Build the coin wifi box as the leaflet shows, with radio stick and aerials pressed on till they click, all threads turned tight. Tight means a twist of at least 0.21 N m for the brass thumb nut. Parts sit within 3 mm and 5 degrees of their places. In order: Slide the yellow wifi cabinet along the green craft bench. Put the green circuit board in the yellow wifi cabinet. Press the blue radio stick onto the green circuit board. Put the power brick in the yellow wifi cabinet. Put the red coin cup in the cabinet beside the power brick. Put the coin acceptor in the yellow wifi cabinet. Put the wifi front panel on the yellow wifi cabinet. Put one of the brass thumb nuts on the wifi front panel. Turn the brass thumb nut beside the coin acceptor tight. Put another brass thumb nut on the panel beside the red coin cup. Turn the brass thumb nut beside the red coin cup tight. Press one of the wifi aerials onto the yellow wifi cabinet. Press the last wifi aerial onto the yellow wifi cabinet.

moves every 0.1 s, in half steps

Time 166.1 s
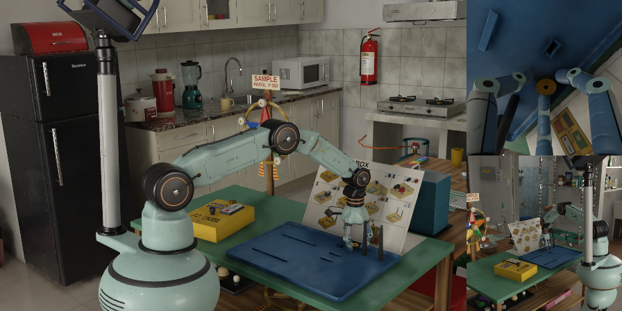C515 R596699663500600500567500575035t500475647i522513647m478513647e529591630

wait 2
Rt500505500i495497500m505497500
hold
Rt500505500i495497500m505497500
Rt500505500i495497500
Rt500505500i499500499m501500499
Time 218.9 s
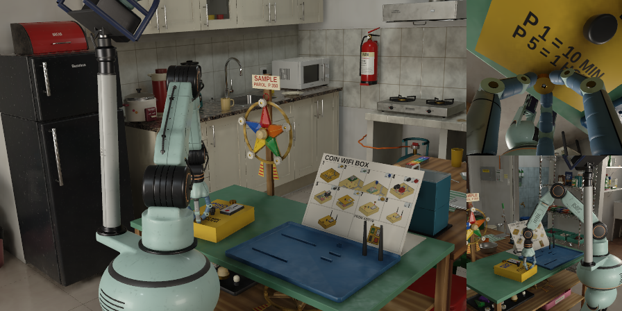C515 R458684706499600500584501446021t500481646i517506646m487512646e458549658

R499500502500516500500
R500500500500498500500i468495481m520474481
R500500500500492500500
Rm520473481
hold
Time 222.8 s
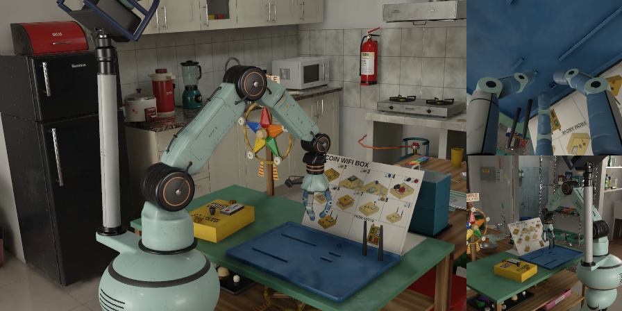C515 R564667659499600500544501590029t500477647i520511646m481511647e507550626

R606492454502450500500
R608492453500452498500
R608492453500454498500
R608490453500454498500
R602492454500460498500
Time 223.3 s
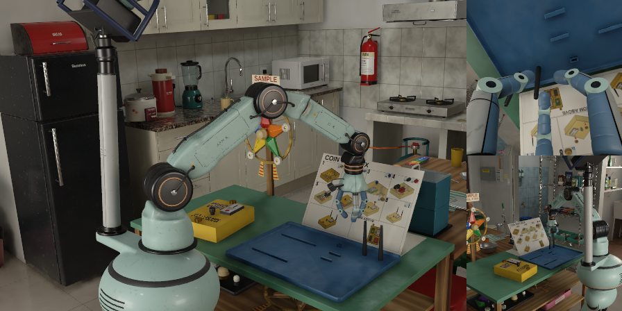C515 R593665647499600500500500600029t500477647i520511646m481511647e521563619

R589494462500466498500
R574494467500472498500
R558496476500480498500
R539502484500488498500
R522508490500494498500
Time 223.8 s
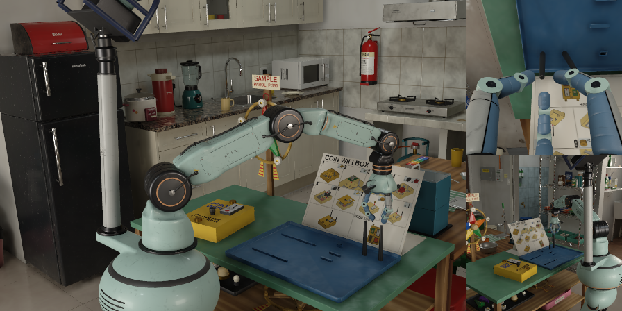C515 R611664639499600500477500597029t500477647i520511646m481511647e531579615

hold
R502502500
R500500502502500500500
hold
R500500500500500500500
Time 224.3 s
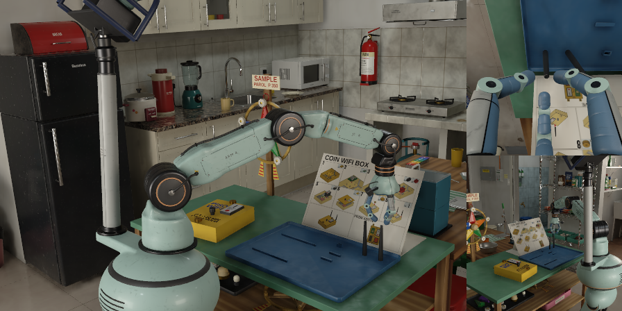C515 R613665638500600500476500597029t500477647i520511646m481511647e532580615

hold
R498502500
R497514503
R495532503500498498500
R497552503
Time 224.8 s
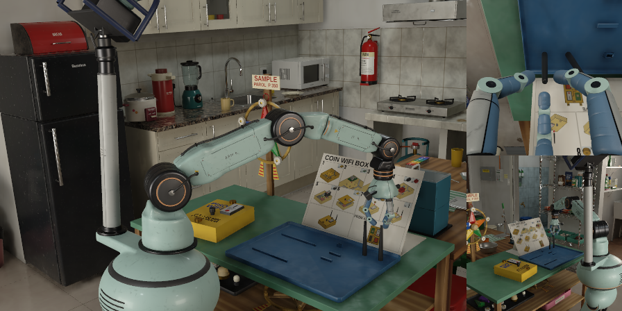C515 R612669639500600500476500597029t500477647i520511646m481511647e532581616

R499562502
R500570500
R500566500
R500558500
R500546500
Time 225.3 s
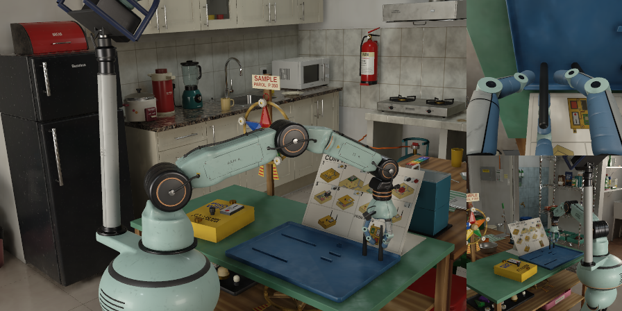C515 R612686639500600500476500597029t500477647i520511646m481511647e535589616

R500534500
R500522500
R500510500
hold
hold
Rt500505500i496498500m504497500
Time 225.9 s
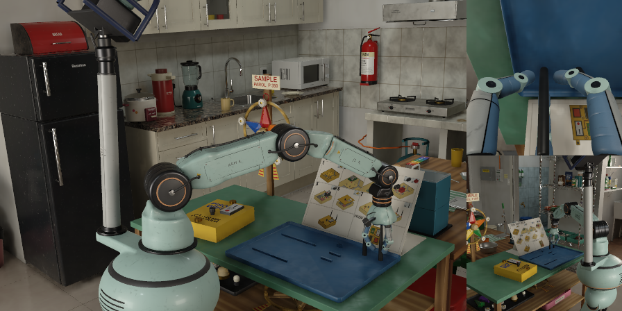C515 R612690639500600500476500597029t500477647i520511646m481511647e535592617

hold
Rt500506500i496498500m505497500
Rt500505500i496498500m505497500
Rt500505500i496498500m505498500
Rt500505500i496497500m505497500
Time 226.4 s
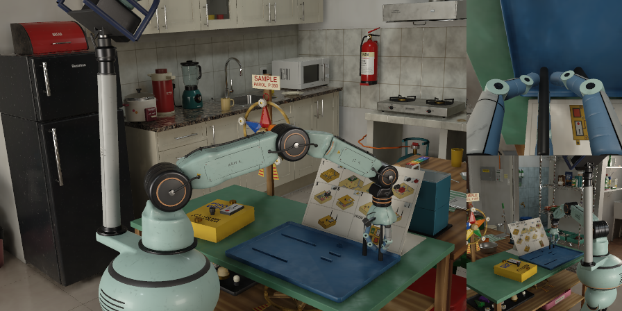C515 R612690639500600500476500597015t500485647i515509647m487507647e535592617

Rt500505500i496497500m505497500
Ri496497500m501499500
Rt500500499i498499500
Rt500510495i489494494m513492493
Rt500517490i481489487m522487485
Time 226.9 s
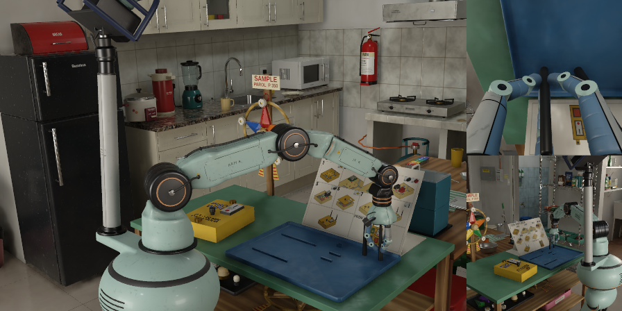C515 R612690639500600500476500597009t500488647i511506647m489506647e535592617

Rt500518490i480489486m523487484
Ri480489486
Rt500516491m521488485
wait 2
R500478500
R500452500
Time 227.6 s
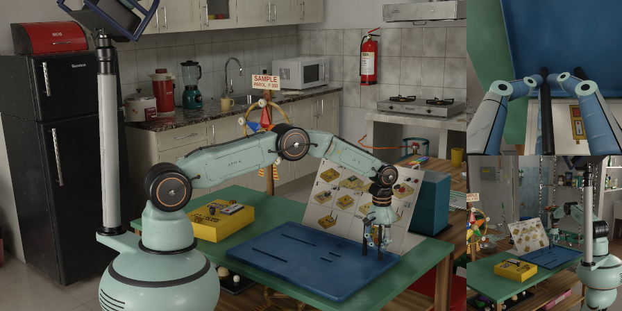C515 R612689639500600500476500597007t500489646i511506646m490506647e535591617

R498426500
R495412503
R489398513499498502500
R479390522
R468388530t500517490i479488485m522487484
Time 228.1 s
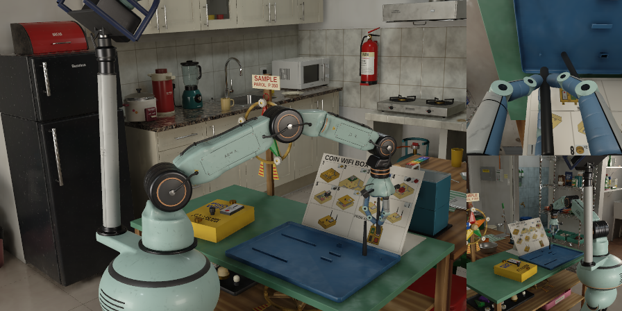C515 R609664641500600499475501597007t500489646i511506646m490506647e530577617

R460394541500498500500t500519489i477487483m524485482
R450404549t500521487i474485480m527484479
R442416557500498502500t500522486i473485478m528483477
R436428565500498502500t500520488i476486481m526485480
R429438571500496502500t500522487i473485479m528483478
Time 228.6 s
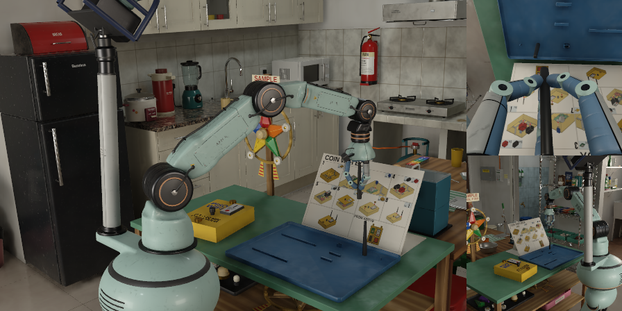C515 R595639655500600499473501596007t500490646i510506646m490506647e517559622

R424446576t500520488i476486482m525485481
R422456577500498502500t500521487i475485480m527484479
R419464580t500520489i476486482m525485481
R417470582499498502500t500518490i478488484m523486483
R417476582499496502500t500516492i481489487m521488486
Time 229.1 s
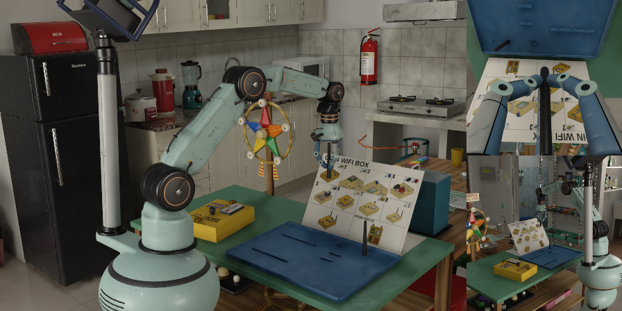C515 R574627677500600499471501596007t500489646i510506646m490506647e504549629

R418484584t500516491
R418488584502498501500
R415492582
R414494585500496502500
R416498584
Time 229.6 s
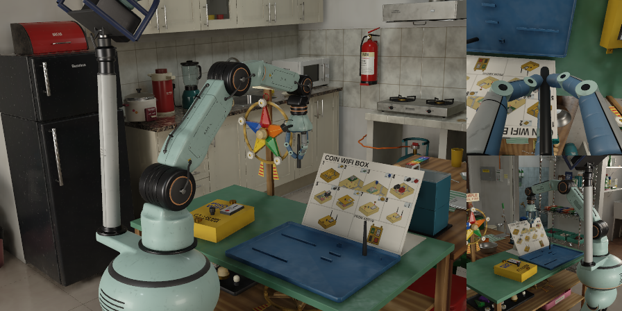C515 R551624699499600499468501595007t500489646i511506646m490506647e493546637

R416502584500498502500
R415504582500498502500
R415508582500498502500
R414512585500496502500
R416516584
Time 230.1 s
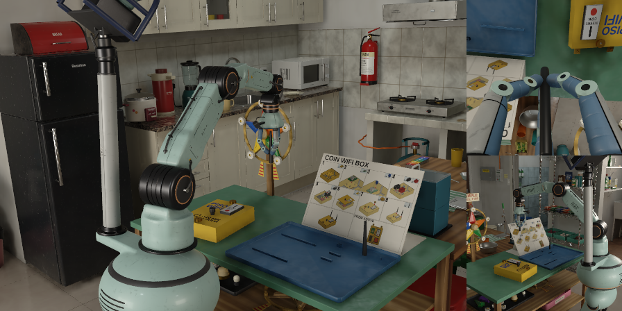C515 R527626722498600499466501594007t500489646i511506646m490506647e485551649

R419520582502498501500t500517490i479488485m522486484
R417526582502498501500t500516491i480489486m520487485
R417530580500498502500
R419538580500498502500
R422548579m521488486
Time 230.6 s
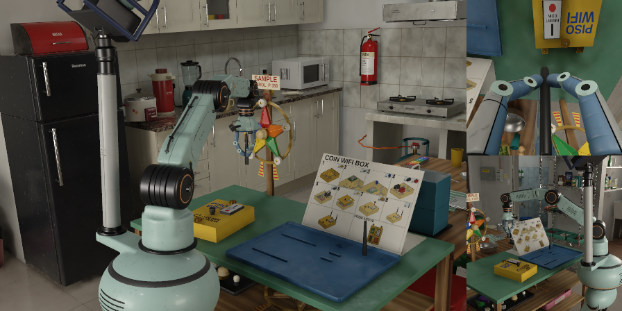C515 R505633744497600499464500593007t500489646i511506646m490506647e478564664

R427560571500498502500t500517490i479488485m522487484
R434568566502496501500t500519489i477486483m524485482
R440582560t500521487i474485480m527484479
R449592552t500522486i473484479m528483478
R462594538500498502500
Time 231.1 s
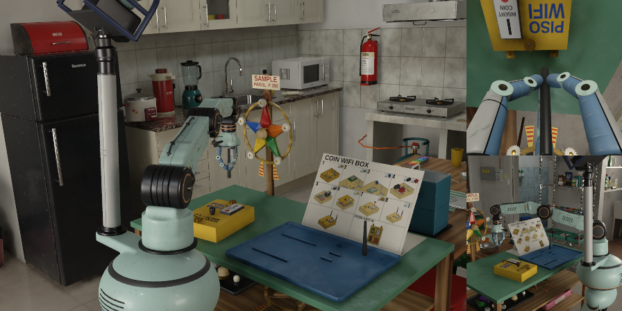C515 R488653761496600499463500593006t500490646i511506646m490506646e470589678

R476590527t500517490i479488485m522487484
R485578516t500515491i480489486m520487486
R494562508e495568505
R497544505
R499532502e500514500
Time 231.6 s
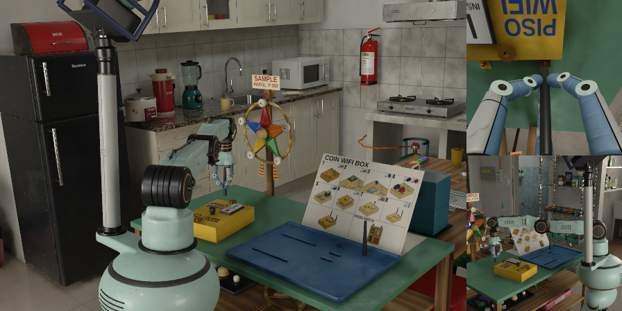C515 R484673765496600499462499592007t500489646i511506646m490505647e468611681

R500514502
hold
R500502500500498500500
hold
R500498500
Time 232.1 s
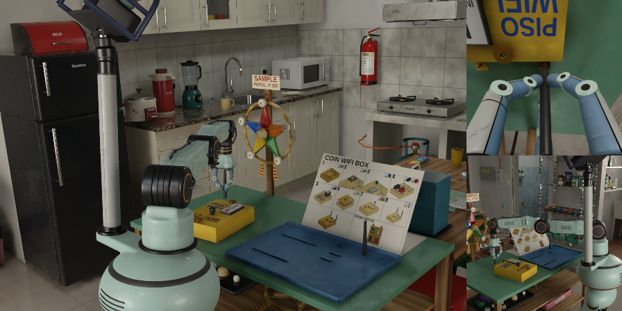C515 R484674766496600499461499592007t500489646i511506646m490505647e468611681

hold
hold
hold
R500502500
R498506500500500498500e496518501
R496510501499500496500e492534500
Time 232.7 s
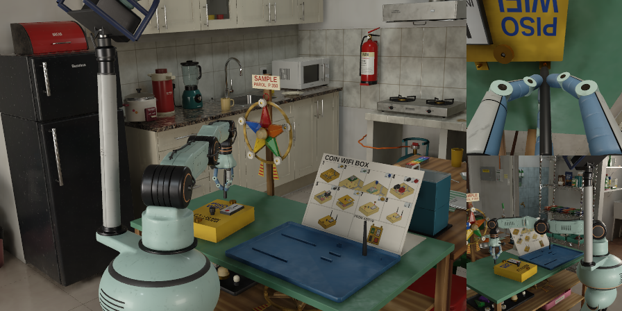C515 R484675766496600499461499592007t500489646i511506646m490505647e468613681

R496512501501500496500e492538502
R498512500e496524501
R500512498500500498500e498502500
R500506502
R500512502
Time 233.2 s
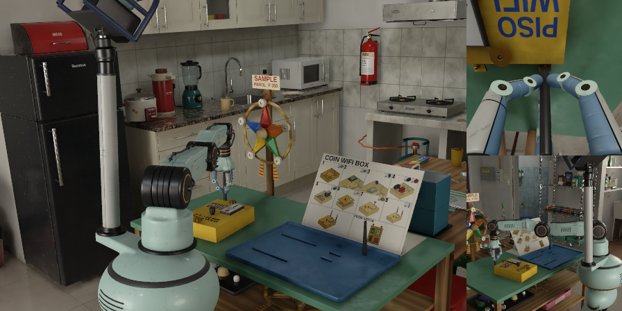C515 R483678766499600499461500592007t500489646i511506646m490505647e467617681

R500512502e502476501
R500510500e502466501
R500508498t500517491i479488485m522487485
R500512498t500516491i480488486m521488486
R500508500e500526500
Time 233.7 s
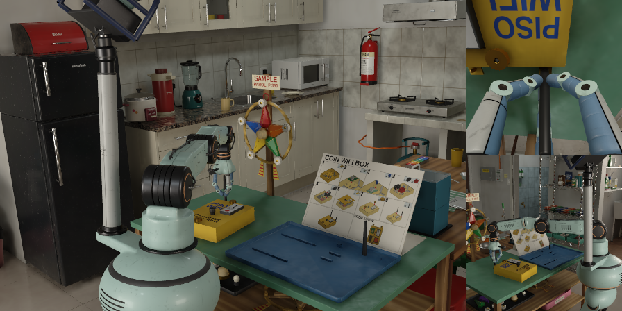C515 R483681766499600499461500592007t500489646i511506646m490505647e467611681

R500510502e498542500
R500512500t500518490i478487484m523486484e500520500
R500506500t500516491i480488486m520488486e500496500
Re500496500
Rt500517491i479488485m522487485
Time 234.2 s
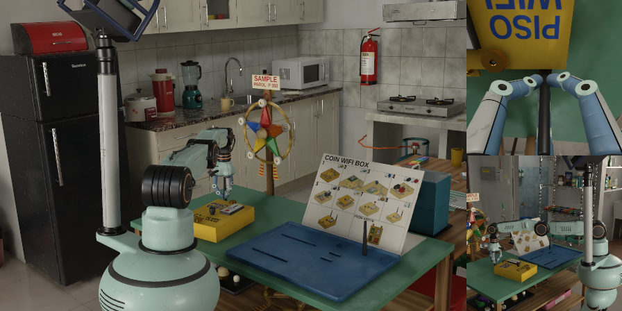C515 R483683766499600499461500592007t500489646i511506646m490506647e467615681

Rt500519489i476486482m524486482
Rt500516491i480489486m520488486
hold
hold
hold
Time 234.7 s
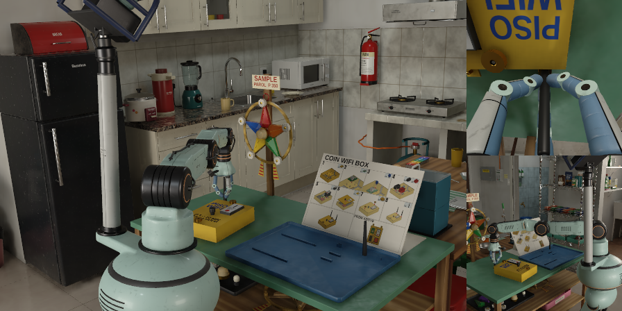C515 R483683766499600499461500592007t500489646i511506646m490506647e467615681

hold
R500502502502500500500e502468500
R500504500504500499500
R502508500504500499500
R502512500
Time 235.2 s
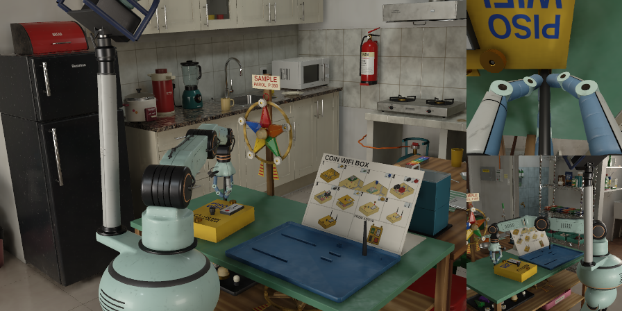C515 R483683766499600502461498592007t500489646i511506646m490506646e467606681

R500516502502500500500t500518490i478487484m523486484
R500520502t500520488i475486481m525485481
R500520500t500522487i473484479m527483478
R502522500
Rt500522486i473485480m528484478
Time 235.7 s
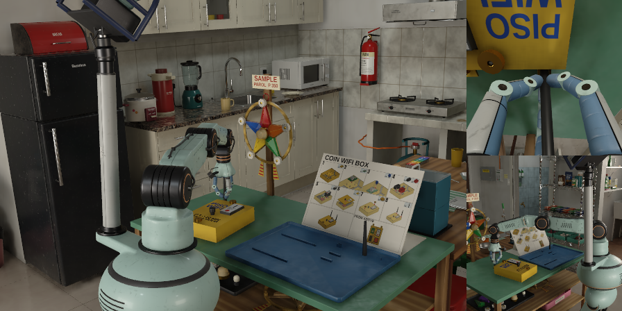C515 R483683766499600503461497592006t500490646i511506645m491506646e467605681

hold
hold
R500514500
R500506500
R500500502
R502496501
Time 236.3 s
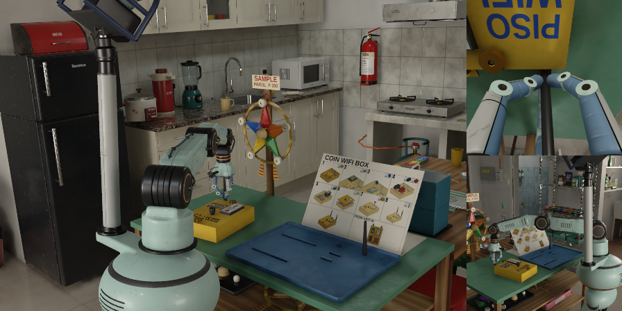C515 R483683766499600502461498592006t500490646i511506646m491506646e467604681

hold
Rt500520488i475486482m525485480
Rt500522487i473485479m528484478
hold
Rt500522486
hold
R500500500
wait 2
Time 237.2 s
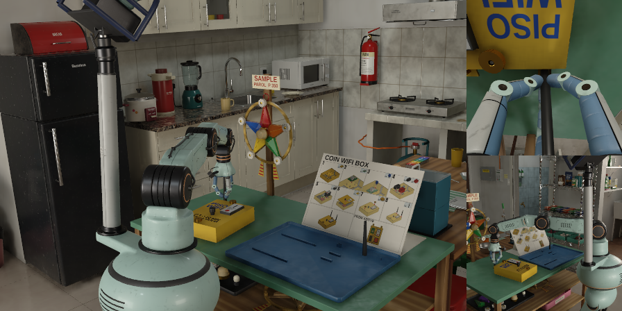C515 R483683766499600502461498592007t500489646i511506646m490506647e468604681

hold
Rt500519489i476487483m524485482
Rt500508496i489494494m511493494
Rt500499500i501500500m499500500
Rt500497500i502501500m498501500
Rt500496500i504502500m496502500
Rt500492500i507504500m492504500
Rt500492500i507505500m493504500
Rt500495500i503502500
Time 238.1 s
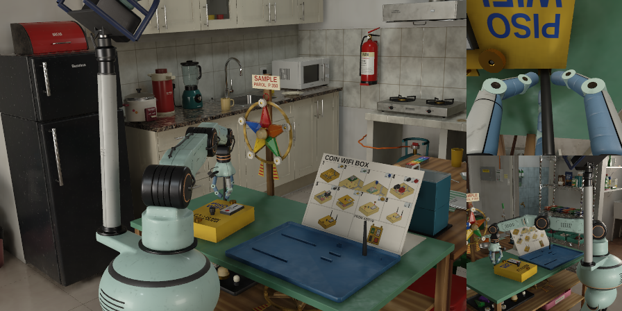C515 R483683766499600502461498592023t500481646i518510646m484510647e468604681

R500498500m498501500
R500480500
R500454500
R500426500
R501408498
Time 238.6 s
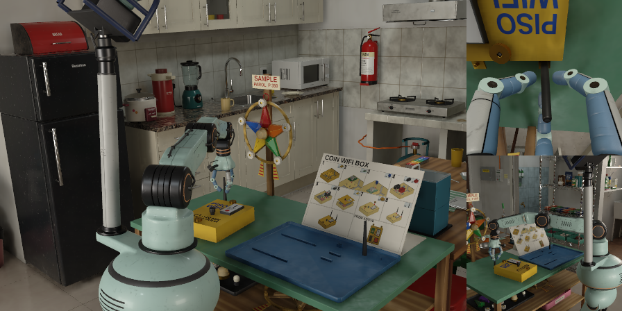C515 R483674766499600502461498592026t500479646i518511646m482511647e467599680

R520410481500500502500
R545428456503502503500
R568456434510502508500
R581482420517502512500
R586498413527504516500
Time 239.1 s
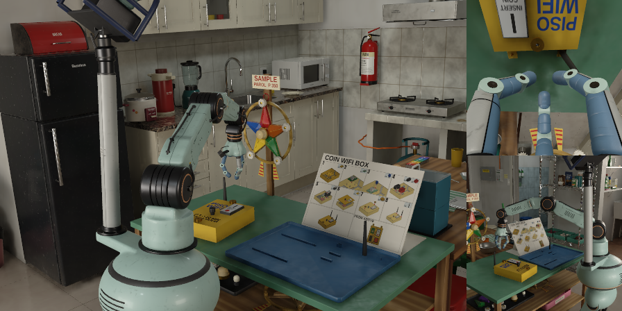C515 R496658754494599510462488592026t500479646i518511646m482511647e476570668

R591502408535504518500
R590502406544502518500
R590502406547504517500
R590502406546506513500
R591504408541506507500
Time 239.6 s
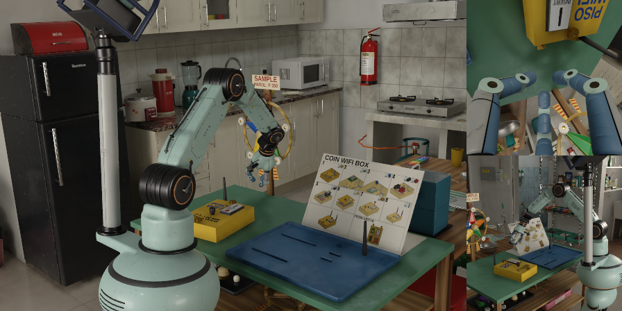C515 R520658730481586548471448581026t500479646i518510646m482511647e491551645

R591502410531506499500
R593500409518506491500
R589500410507508488500
R589500410503508487500
R591500410499508486500
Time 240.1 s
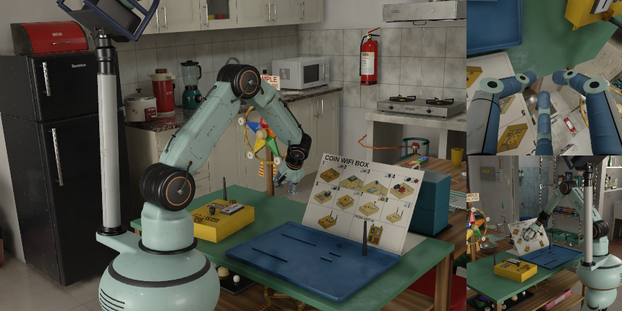C515 R545658705491577563472438573026t500479646i518510646m482511647e502548630

R591502410495508487500
R590500412483508488500
R588500415467508490500
R587498419453506491500
R587498419445504495500
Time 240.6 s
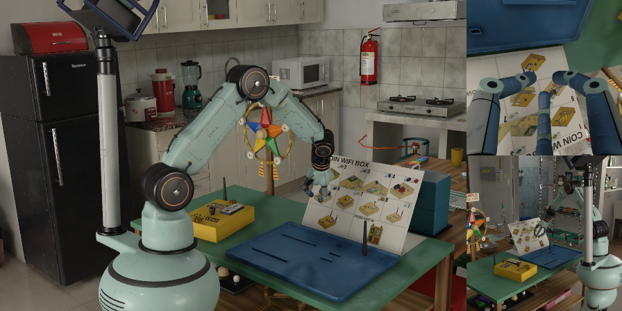C515 R570658681502589545471457586026t500479646i518510646m482511647e508549622

R591498418446506499500
R593500418449506502500
R589502419455504503500
R582504424466504504500
R567508436478504503500
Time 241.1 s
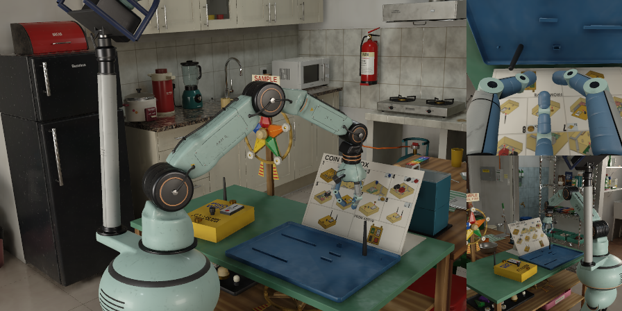C515 R593658658500600506475495597026t500479646i518510646m482511647e520562622

R552516450488502501500
R536522469
R517526486
R505520495
hold
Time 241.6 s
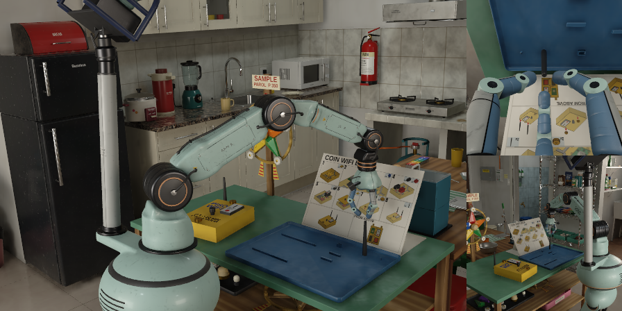C515 R602664650500600501476499597026t500479646i518510646m482511647e526571621

hold
R500504500t500498501i501501501m499501500
R498518500498500499500m498501500
R498534500t500498500i501501500
R499552502
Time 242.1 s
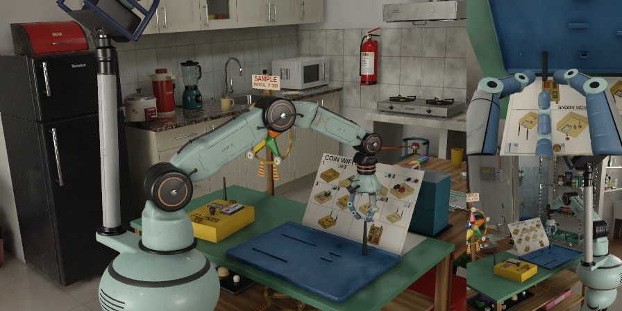C515 R601668649500600499476501597029t500478647i519511647m480511647e526572621

R500564502500502500500
R500570500
R500568500
R500560500
R500548500
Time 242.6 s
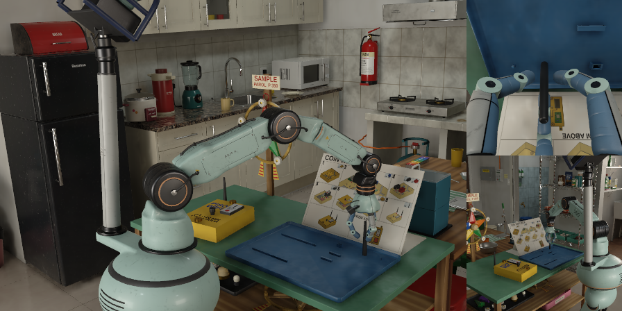C515 R601685650500600499477501597030t500477647i520511646m480512647e530582623

R500532500
R500522500
R500512500
hold
R500500500
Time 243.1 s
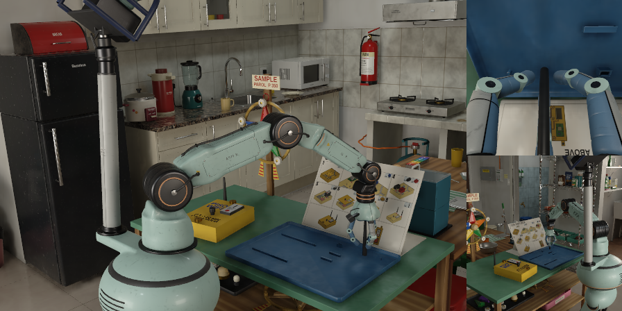C515 R601690650500600499477501597030t500477647i520511646m480512647e531585623

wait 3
Rt500505500i496498500m505497500
hold
Rt500505500i496498500m505497500
Rt500505500i496498500m505497500
Rt500505500i496498500m505497500
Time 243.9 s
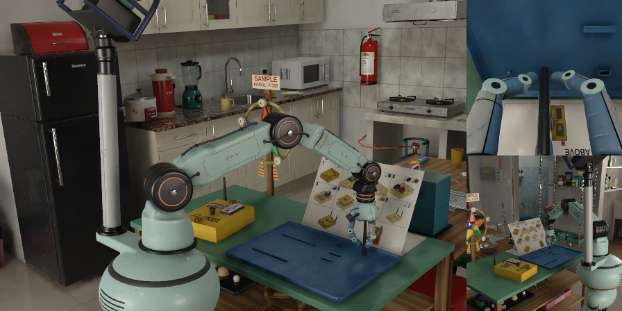C515 R601690650500600499477501597019t500483647i515509646m485509647e531585623

Rt500505500i496497500m505497500
Rt500505500i496497500m505497499
Rt500505500i496497500m505497499
Rt500504498i495497497m506496497
Rt500512493i484491490m517490489
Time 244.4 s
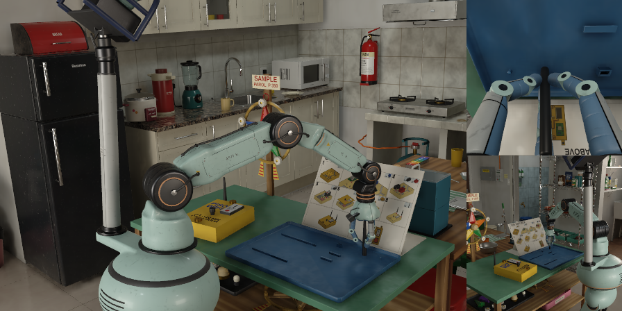C515 R601690650500600499477501597010t500488647i512507647m489506647e531585623

Rt500520487i475486481m526485480
Rt500522486i473484479m528484477
hold
hold
R500476500m527485479
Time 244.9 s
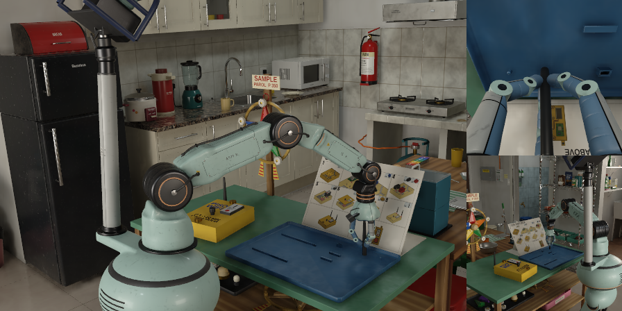C515 R601690650500600499477501597007t500489646i511506646m491505646e531585623

R497452503
R482436519500498500500
R464434538
R443446561500498500500
R425466580500496502500
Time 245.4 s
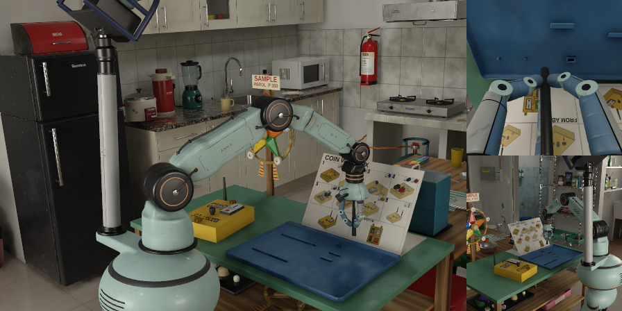C515 R592675660501600500475501597007t500490646i511506646m491505646e524572626

R417482588499496502500
R415492589499496502500
R415498589500496502500
R415498589500496502500
R413500591500494502500
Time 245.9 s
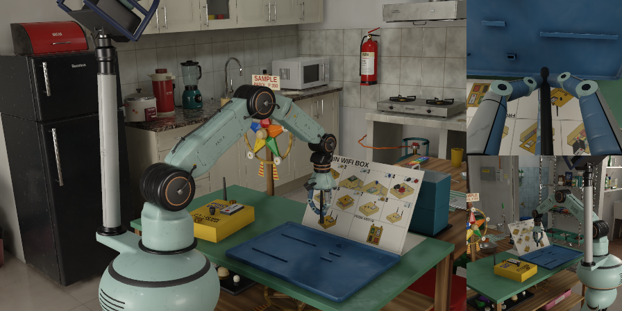C515 R569673684500600499471501596007t500490646i511506646m491505646e512565638

R415500591
R415500591500496500500
R415500589500494502500
R415500589
R417500588502496501500
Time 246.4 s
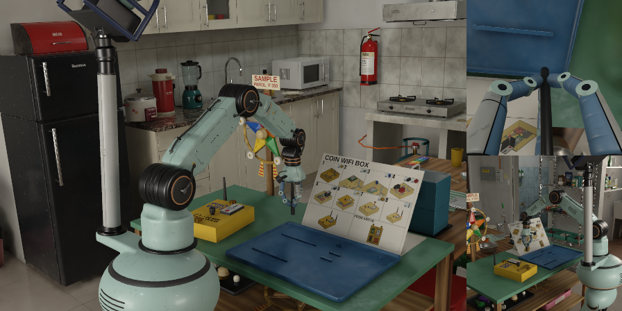C515 R546673708499600499467501594007t500490646i511506646m491505646e501565650

R415500589502496501500
R415500589500496502500
R415502589500494500500
R418500586
R423500581500496502500
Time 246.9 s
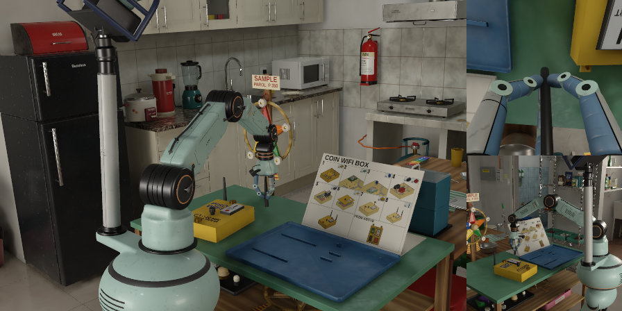C515 R523673732499600499463501593007t500490646i511506646m491505646e489571662

R429500573
R441502562
R456504548502498500500
R471508532
R480510519
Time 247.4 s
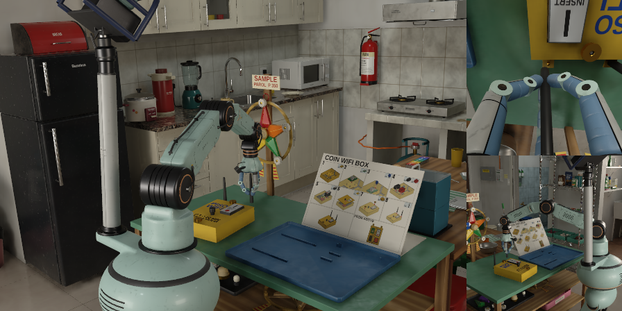C515 R510674746499600499462501592007t500490646i511506646m491505646e482580670

R490508509500500502500
hold
R500500500
hold
R500500500
Ri473485478
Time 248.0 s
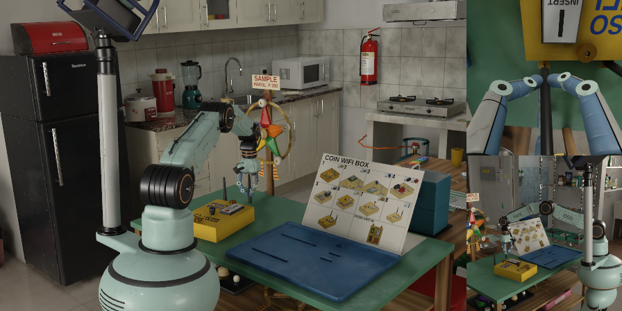C515 R509675747498600499462500592007t500490646i511506646m491505646e482581671

hold
R502504500
R502510500498500500500
R500512500
R500512502
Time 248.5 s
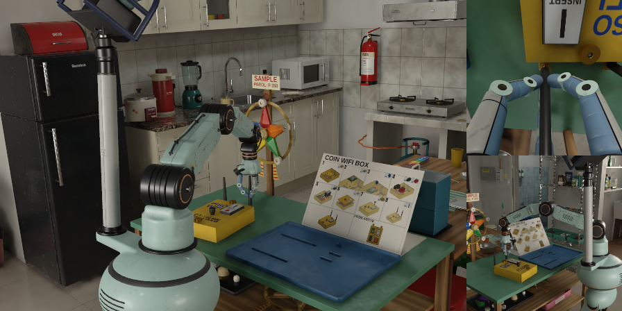C515 R509677747498600498462501592006t500490646i511507646m491505646e482583672

R500510502
R500510500
R500510500
R500510500
R500510500
